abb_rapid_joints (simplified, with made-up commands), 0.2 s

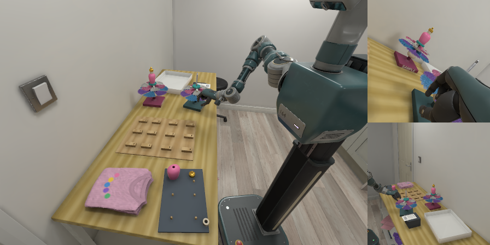R joints 68 107 -123 137 -24 -77 126, 307 -473 104, 35 -38 -85, 59 -61 52, 10, tips 15 29 125, 15 64 125, 6 44 74, -10 40 66, -21 39 60. Torso joints 704. Base. Camera 526 435 634, -10 -79 -60, -99 11 2
MoveAbsJ [68.4,107.2,-122.7,137.4,-24.1,-76.7,125.5], v10, fine, tool0;
g_MoveTo 9.6;
Set_thumb [14.7,29.4,124.7];
Set_index [15.3,64.0,125.4];
Set_middle [6.4,43.9,74.1];
Set_ring [-10.0,40.2,66.2];
Set_little [-21.3,39.2,59.8];
Set_torso [704.4];
Set_base [0.0,0.0,0.0];

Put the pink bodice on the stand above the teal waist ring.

MoveAbsJ [69.2,104.5,-117.2,138.0,-15.3,-79.4,112.8], v150, fine, tool0;
g_MoveTo 25.3;
Set_thumb [14.7,16.3,124.7];
Set_index [14.3,77.0,125.3];
Set_middle [6.3,44.1,74.3];
Set_ring [-10.1,40.2,66.5];
Set_little [-21.0,39.2,60.0];
Set_base [0.0,0.1,0.0];
